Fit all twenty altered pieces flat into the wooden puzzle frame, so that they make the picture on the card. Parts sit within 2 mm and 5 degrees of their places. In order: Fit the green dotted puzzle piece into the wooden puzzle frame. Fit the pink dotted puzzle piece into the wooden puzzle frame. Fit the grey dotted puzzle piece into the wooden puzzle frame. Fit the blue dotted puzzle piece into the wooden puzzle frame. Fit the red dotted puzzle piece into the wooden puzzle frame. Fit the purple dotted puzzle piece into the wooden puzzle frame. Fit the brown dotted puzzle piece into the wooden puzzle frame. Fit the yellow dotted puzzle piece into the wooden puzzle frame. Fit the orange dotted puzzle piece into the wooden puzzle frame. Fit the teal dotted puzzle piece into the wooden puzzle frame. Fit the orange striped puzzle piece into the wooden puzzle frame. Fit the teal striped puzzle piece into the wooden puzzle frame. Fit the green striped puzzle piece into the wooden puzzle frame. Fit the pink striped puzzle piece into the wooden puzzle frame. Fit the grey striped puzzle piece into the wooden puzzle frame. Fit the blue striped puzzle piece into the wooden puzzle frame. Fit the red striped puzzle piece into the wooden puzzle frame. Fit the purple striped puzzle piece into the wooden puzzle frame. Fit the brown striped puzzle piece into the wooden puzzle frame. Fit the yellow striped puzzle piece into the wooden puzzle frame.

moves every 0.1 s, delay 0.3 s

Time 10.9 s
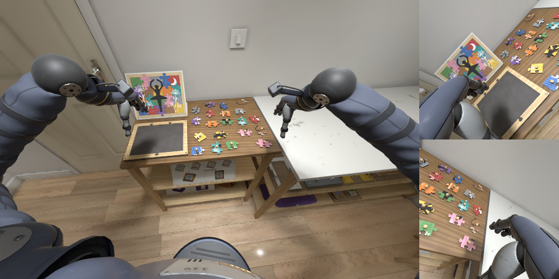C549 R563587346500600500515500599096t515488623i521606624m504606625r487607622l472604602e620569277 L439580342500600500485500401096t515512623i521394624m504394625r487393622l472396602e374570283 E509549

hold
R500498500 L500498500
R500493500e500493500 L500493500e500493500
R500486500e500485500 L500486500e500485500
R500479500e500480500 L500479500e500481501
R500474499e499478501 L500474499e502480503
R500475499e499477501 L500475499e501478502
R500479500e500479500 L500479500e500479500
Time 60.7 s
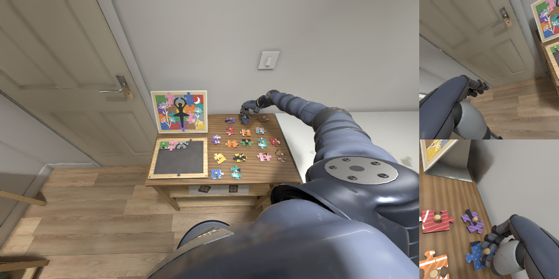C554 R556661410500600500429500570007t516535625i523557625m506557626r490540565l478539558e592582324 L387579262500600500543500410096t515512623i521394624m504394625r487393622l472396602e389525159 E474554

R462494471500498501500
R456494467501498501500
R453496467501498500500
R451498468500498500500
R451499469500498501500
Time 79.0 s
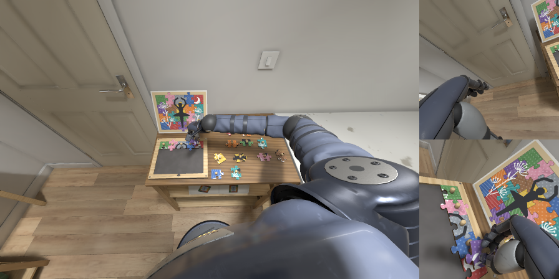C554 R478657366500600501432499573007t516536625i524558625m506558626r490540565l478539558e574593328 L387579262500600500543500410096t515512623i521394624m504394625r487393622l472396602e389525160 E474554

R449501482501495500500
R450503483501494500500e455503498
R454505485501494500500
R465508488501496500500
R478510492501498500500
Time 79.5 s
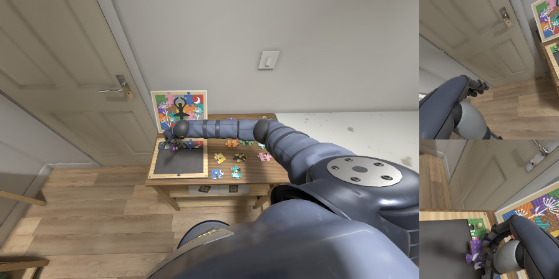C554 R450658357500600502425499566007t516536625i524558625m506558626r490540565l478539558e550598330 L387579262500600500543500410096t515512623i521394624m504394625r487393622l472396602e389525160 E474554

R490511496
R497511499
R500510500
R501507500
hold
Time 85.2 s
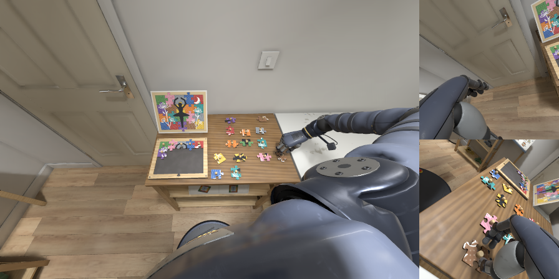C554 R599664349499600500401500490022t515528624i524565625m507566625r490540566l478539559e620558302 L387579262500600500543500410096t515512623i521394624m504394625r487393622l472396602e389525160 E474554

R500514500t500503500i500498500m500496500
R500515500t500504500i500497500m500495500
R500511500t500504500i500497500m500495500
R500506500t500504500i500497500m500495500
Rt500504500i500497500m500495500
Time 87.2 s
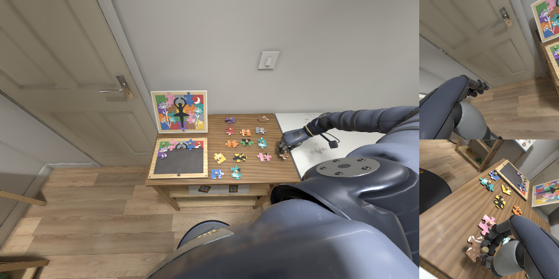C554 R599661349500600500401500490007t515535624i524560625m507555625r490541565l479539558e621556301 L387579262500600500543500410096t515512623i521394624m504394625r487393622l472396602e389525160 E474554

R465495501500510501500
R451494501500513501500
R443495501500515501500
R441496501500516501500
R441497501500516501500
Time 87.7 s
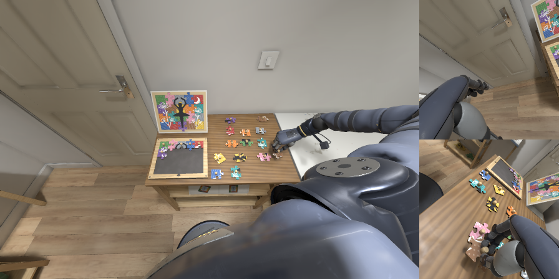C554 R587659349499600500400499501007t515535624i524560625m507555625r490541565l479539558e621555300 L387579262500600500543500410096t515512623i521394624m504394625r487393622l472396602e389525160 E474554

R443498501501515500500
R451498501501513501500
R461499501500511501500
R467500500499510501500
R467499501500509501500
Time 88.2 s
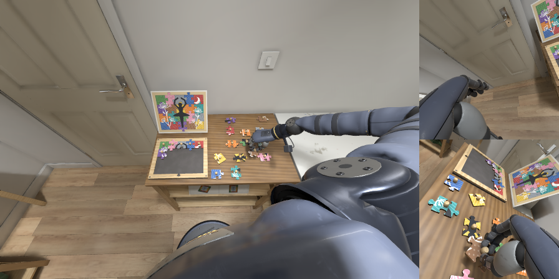C554 R556658350499600501404499529007t515535624i524560625m507555625r490541565l479539558e620556301 L387579262500600500543500410096t515512623i521394624m504394625r487393622l472396602e389525160 E474554

R467499501500509501500
R467500500500509500500
R466500501500509500500
R458500501500512500500e486533507
R449500502500515501500
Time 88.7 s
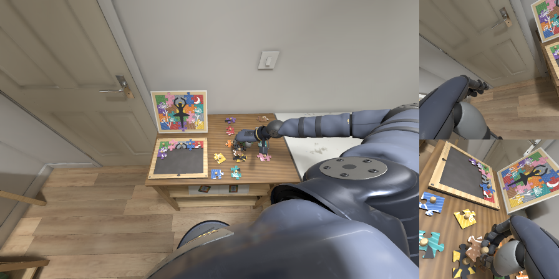C554 R537657350497600501411497545007t515535624i524560625m507555625r490541565l479539558e616563306 L387579262500600500543500410096t515512623i521394624m504394625r487393622l472396602e389525160 E474554

R443500502500517501500
R441499503501517501500
R440500502500516501500
R440500501500516501500
R441500501500516500500e443540510
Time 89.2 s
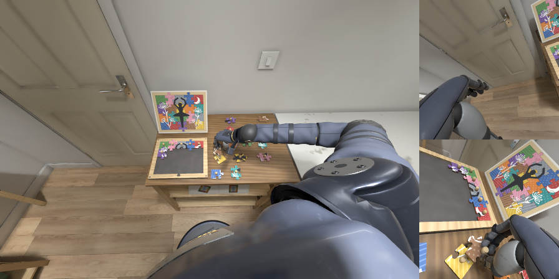C554 R511657351497600501425497566007t515535624i524560625m507555625r490541565l479539558e606582312 L387579262500600500543500410096t515512623i521394624m504394625r487393622l472396602e389525160 E474554

R441500501500516500500e438535508
R440501501500516501500e434530504
R440503500500516501500e432525500
R442504501500516501500e431518497
R445505501500515500500e433512494
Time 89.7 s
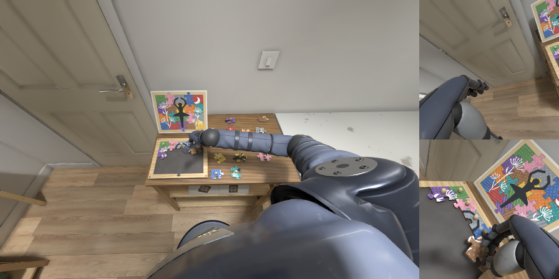C554 R479657352495600501448497585007t515535624i524560625m507555625r490541565l479539558e578605317 L387579262500600500543500410096t515512623i521394624m504394625r487393622l472396602e389525160 E474554

R456507500500511500500e447507493
R471509499500507500500e464504493
R486510500501504500500e482502495
R496511500
R501511500
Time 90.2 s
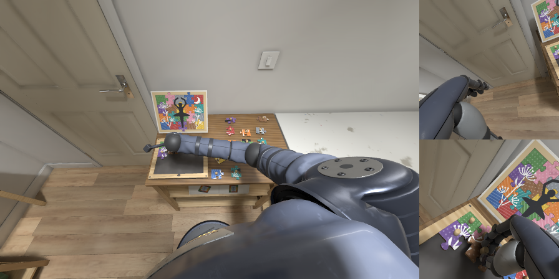C554 R451660353495600502471497596007t515535624i524560625m507555625r490541565l479539558e543614315 L387579262500600500543500410096t515512623i521394624m504394625r487393622l472396602e390525160 E474554

R501508500500500501500e501498502
Re501496504
R500501501
hold
hold
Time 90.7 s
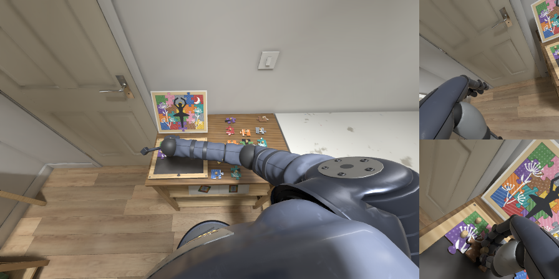C554 R449665353494600503474496596007t515535624i524560625m507555625r490541565l479539558e538614314 L387579262500600500543500410096t515512623i521394624m504394625r487393622l472396602e389525160 E474554

R501501500
R500503500500499499500
R500504500
R500504499
R500504499
R500503500
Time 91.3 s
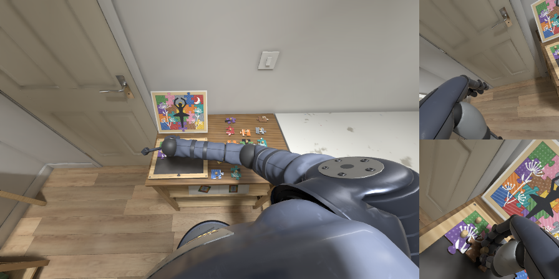C554 R449666353495600502473496596007t515535624i524560625m507555625r490541565l479539558e538614314 L387579262500600500543500410096t515512623i521394624m504394625r487393622l472396602e389525160 E474554

R500502500
hold
hold
hold
R500499500
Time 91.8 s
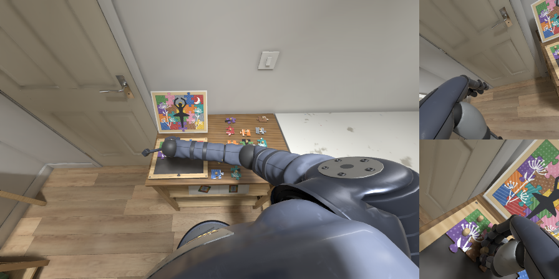C554 R449668353495600502473496596007t515535624i524560625m507555625r490541565l479539558e538614314 L387579262500600500543500410096t515512623i521394624m504394625r487393622l472396602e389525160 E474554

Rt501500500
R500499501t500498500i500502500m500502500
Rt500497500i500503500m500503500
Rt500496500i500505500m500505500
R500498500t500495500m500508500r500500501
R500490500i500502500m500507500l500500501
R502482499500501500500
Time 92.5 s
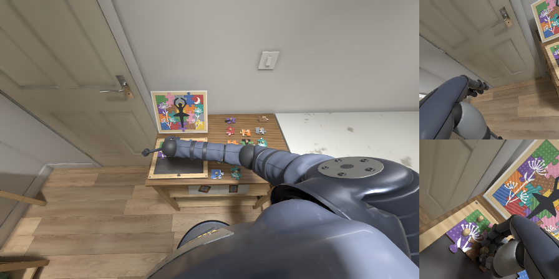C554 R449668353495600502473496596010t515534624i524562625m507556625r490541565l479539558e538614314 L387579262500600500543500410096t515512623i521394624m504394625r487393622l472396602e389525160 E474554

R509483499500504500500
R519488499500509500500
R534490498499516500500
R546489497498522500500e524505497
R554491496498526499500e526506495
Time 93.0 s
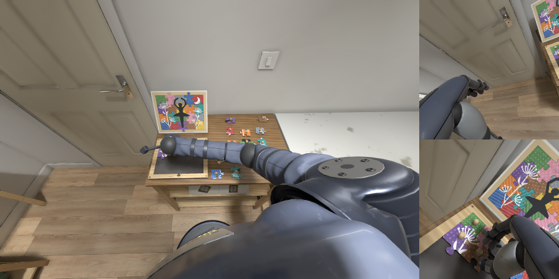C554 R450662353495600503475496597021t515529624i524565625m507565625r490541566l479539559e540614315 L387579262500600500543500410096t515512623i521394624m504394625r487393622l472396602e389525160 E474554

R556494496498528499500e526507491
R556498496498528499500e526507489
R556500497499528499500e525506488
R556501496499528499500e525505487
R554501496498527499500
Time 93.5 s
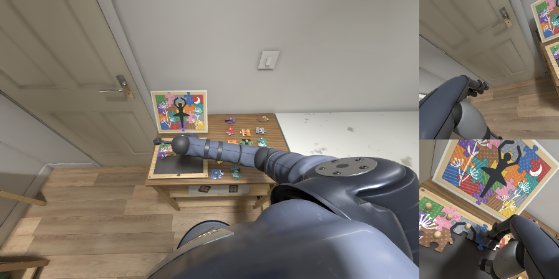C554 R474657351496600502516499599021t515529624i524565625m507565625r490541566l479539559e552617312 L387579262500600500543500410096t515512623i521394624m504394625r487393622l472396602e389525160 E474554

R544501497498521499500
R533502498499516498500
R526501498500513498500
R523500499500513500500e497518470
R532501499499517500500e482533440
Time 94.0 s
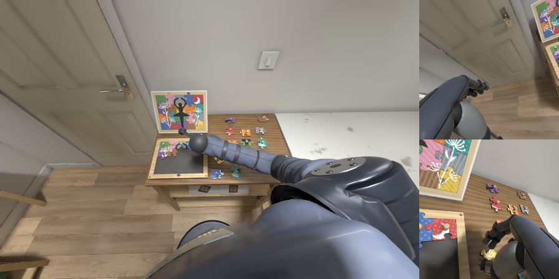C554 R502657349497600501560501580021t515529624i524565625m507565625r490541566l479539559e566619305 L387579262500600500543500410096t515512623i521394624m504394625r487393622l472396602e389525160 E474554

R547505496499522499500e476531433
R555509494499525498500e484519447
R555513495499526498500e491510465
R545514497500522498500e497504479
R531512498500516498500
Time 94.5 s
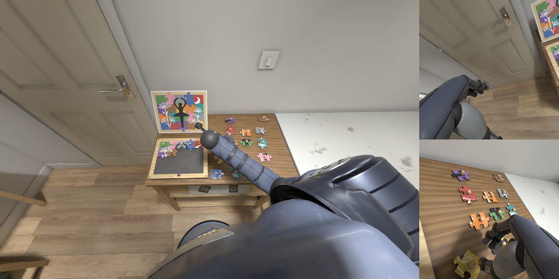C554 R520658348497600501581502558021t515529624i524565625m507565625r490541566l479539559e562629284 L387579262500600500543500410096t515512623i521394624m504394625r487393622l472396602e389525160 E474554

R517508499500509499500
hold
R501500500
R500500500
hold
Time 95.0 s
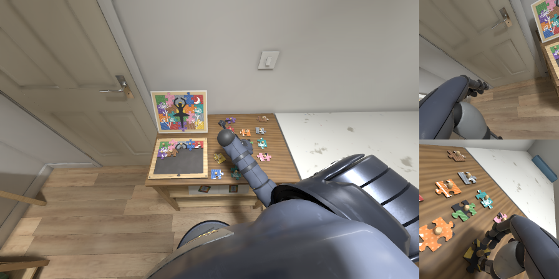C554 R541664346499600500596501527021t515529624i524565625m507565625r490541566l479539559e560632273 L387579262500600500543500410096t515512623i521394624m504394625r487393622l472396602e389525159 E474554

R501505500
R501512499i500499500
R500515499t500504500i500495500m500496500
R499512500
R500508500i500495500m500496501
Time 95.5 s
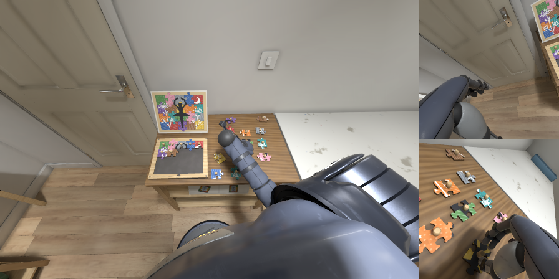C554 R541665346500600500596500527021t515529624i524565625m507565625r490541566l479539559e560632273 L387579262500600500543500410096t515512623i521394624m504394625r487393622l472396602e389525160 E474554

R500503500t500503501i500495500m500496501
Rt500503500i500495500m500495500
Rt500504500i500494500m500494500
Ri500494500m500494500
Rt500502499i500499499m500499499
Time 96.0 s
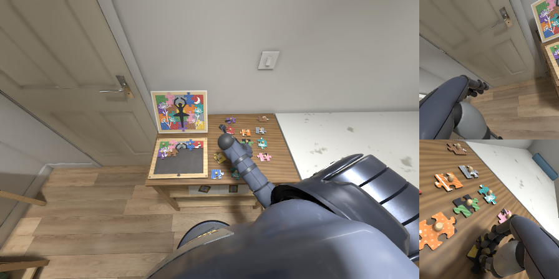C554 R541670346500600500596500527010t515533625i524558626m507559626r490541566l479539559e560632271 L387579262500600500543500410096t515512623i521394624m504394625r487393622l472396602e389525160 E474554

R500497500t500502499r500500499l500500499
R500491500
R500483500
R500476501e492501502
R500480500e486502498
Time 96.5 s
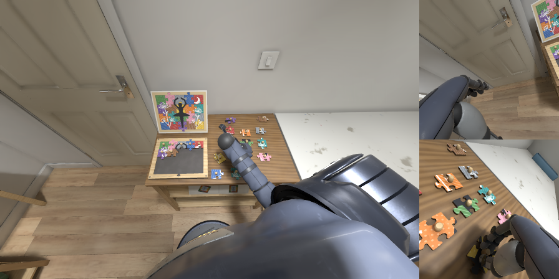C554 R541669346500600500596500527007t515534624i524555625m507557625r490541565l479539559e560632271 L387579262500600500543500410096t515512623i521394624m504394625r487393622l472396602e389525160 E474554

R500491499e490502497
hold
hold
hold
hold
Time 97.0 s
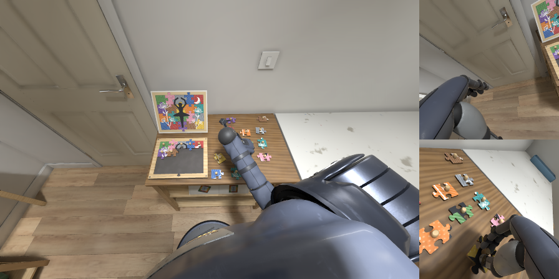C554 R541660346500600500596500527007t515534624i524556625m507557625r490541565l479539558e557633272 L387579262500600500543500410096t515512623i521394624m504394625r487393622l472396602e389525160 E474554

R492498501500496499500
R481496502500490499500
R465494503500482500500
R453493504500475500500
R446495505500471500500
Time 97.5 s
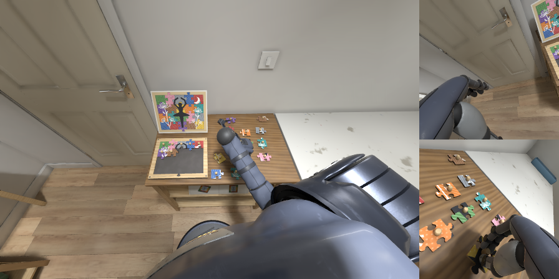C554 R539660346500600500595500531007t515534624i524556625m507557625r490541565l479539558e556633272 L387579262500600500543500410096t515512623i521394624m504394625r487393622l472396602e389525160 E474554

R444497505499470500500e493498514
R444498505499470500500e492497516
R444499505500470500500e490497515
R443500505500469501500e488496515
R443500505499469501500e486495517
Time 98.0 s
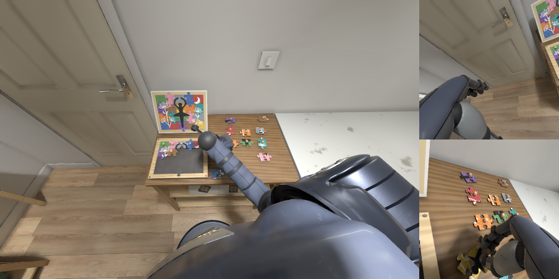C554 R512657349501600500569499572007t515534624i524556625m507557625r490541565l479539558e552632277 L387579262500600500543500410096t515512623i521394624m504394625r487393622l472396602e389525160 E474554

R444501505499470500500e486494520
R444501505499470500500e491490531
R444503505499470501500e495484539
R449506505499472501500e492485532
R462509503499479501500e490490518
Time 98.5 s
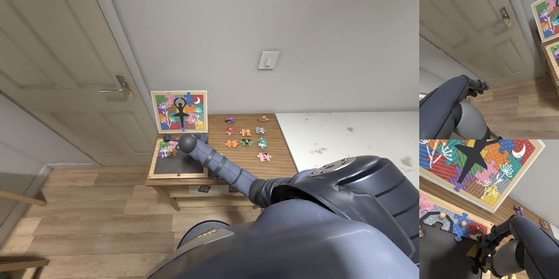C554 R482658351503600499519500598007t515534624i524556625m507557625r490541565l479539558e545630287 L387579262500600500543500410096t515512623i521394624m504394625r487393622l472396602e389525160 E474554

R475510502499486501500
R488511501
R496512500500498501500
R500510500
R501507500500500501500
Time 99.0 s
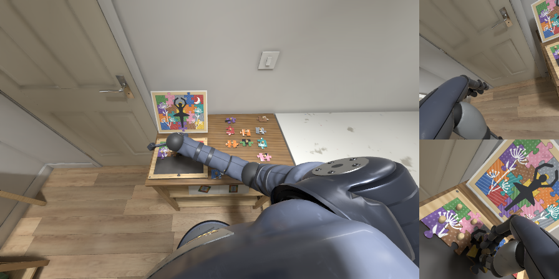C554 R461662353503600499480502598007t515534624i524556625m507557625r490541565l479539558e540624300 L387579262500600500543500410096t515512623i521394624m504394625r487393622l472396602e389525160 E474554

hold
hold
hold
R500502500
R500503500501501499500
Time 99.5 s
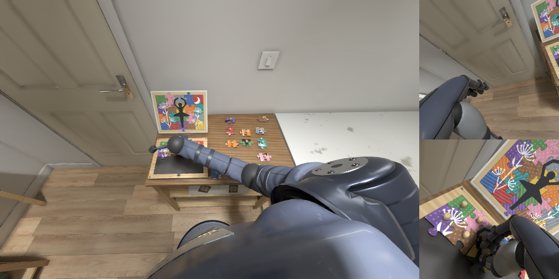C554 R460666353502600499479501598007t515534624i524556625m507557625r490541565l479539558e540624299 L387579262500600500543500410096t515512623i521394624m504394625r487393622l472396602e389525160 E474554

R500504500
R500504500
R501505500
R500504500
hold
hold
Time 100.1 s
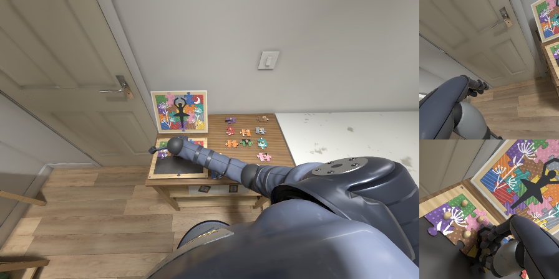C554 R460667353503600500480501598007t515534624i524556625m507557625r490541565l479539558e539624299 L387579262500600500543500410096t515512623i521394624m504394625r487393622l472396602e389525160 E474554

hold
R500500500t500501500
Rt501500500m500500501
Rt500498500i500502500m500502500
Rt500497500i500503500m500503500
Rt500496500i500505500m500504499
R501498500t500494500i500507500m500507500
R501489500t500494500i500506500r500500501l500500501
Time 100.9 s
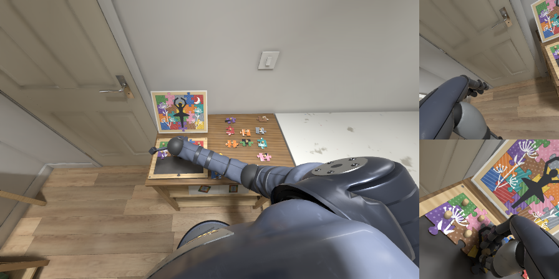C554 R460668353503600500480501598009t515533624i524557625m507558626r490541565l479539558e539624299 L387579262500600500543500410096t515512623i521394624m504394625r487393622l472396602e389525160 E474554

R502481500500501500500t500498500
R509482502500506500500
R519486505500512500500i500501500
R535488508500523500500t500501500
R549488511501533500500e510504494
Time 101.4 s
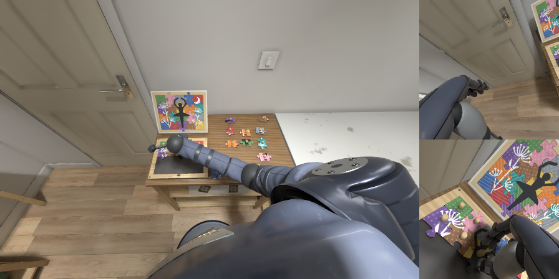C554 R461663353503600500481501598023t515527624i524564625m507565625r490540566l478539559e539624299 L387579262500600500543500410096t515512623i521394624m504394625r487393622l472396602e389525160 E474554

R557492512501538500500e511504493
R559496513501540500500e509504493
R560500513501540500500e507504494
R560501513501540500500e505502496
R560503513500540500500e503501498
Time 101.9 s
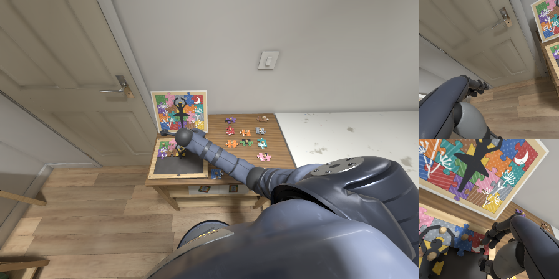C554 R484657359502600500534500594022t515528624i524565625m507566625r490540566l478539559e544626297 L387579262500600500543500410096t515512623i521394624m504394625r487393622l472396602e389525160 E474554

R560504513500540500500e502499501
R559508513500540500500e501499504
R555512512500537500500e499498505
R541514509500528499500
R526512506500518499500
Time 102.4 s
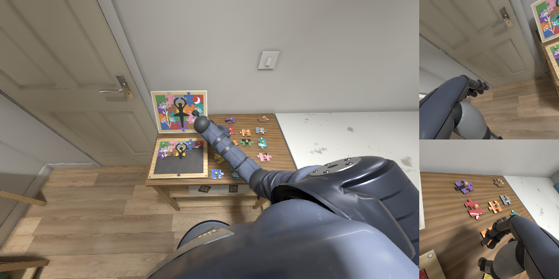C554 R516658365500600500589500546022t515528624i524565625m507566625r490540566l478539559e547627295 L387579262500600500543500410096t515512623i521394624m504394625r487393622l472396602e389525160 E474554

R513507503500509499500
hold
hold
hold
R501508500
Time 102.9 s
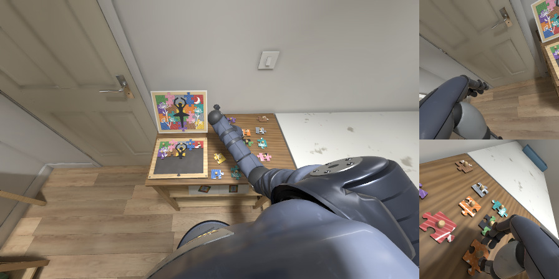C554 R533664369500600500600500510022t515528624i524565625m507566625r490540566l478539559e546626296 L387579262500600500543500410096t515512623i521394624m504394625r487393622l472396602e389525160 E474554

R501515500t500504500i500497500m500495500
R501515499t500505500i500496500
R500511500m500495500
R500506500t500504500i500496500m500494500
Rt500504500i500496500m500494500
Rt500504500i500496500m500494500
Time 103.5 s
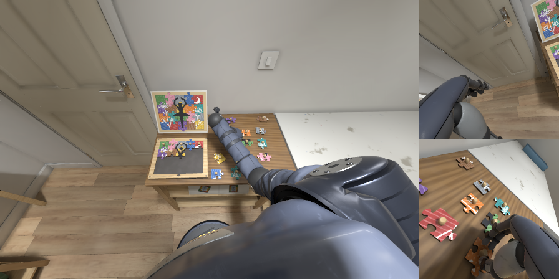C554 R533668369500600500600500510016t515531624i524563625m507562625r490540566l478539559e546626296 L387579262500600500543500410096t515512623i521394624m504394625r487393622l472396602e389525160 E474554

Rt500499500i500496500m499499499
Rt500501499i499499500m499498499
R500499500t500502499i499501500
R500494500r500500499l501500499
R500488500
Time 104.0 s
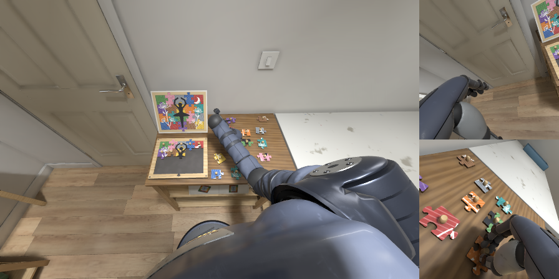C554 R533670369500600500600500510007t515534625i524557625m507556626r490540566l478539559e546626295 L387579262500600500543500410096t515512623i521394624m504394625r487393622l472396602e389525160 E474554

R500480501
R500476500e489501498
R500484500e486502495
R499495499500500500500i500499500r500500499
hold
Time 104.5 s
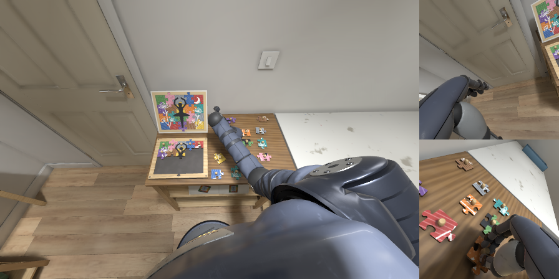C554 R533665369500600500600500510007t515535624i523559625m506555626r490540565l479539558e546626296 L387579262500600500543500410096t515512623i521394624m504394625r487393622l472396602e389525160 E474554

hold
hold
hold
R497499499500494500500m500498499
R492497498500487500500
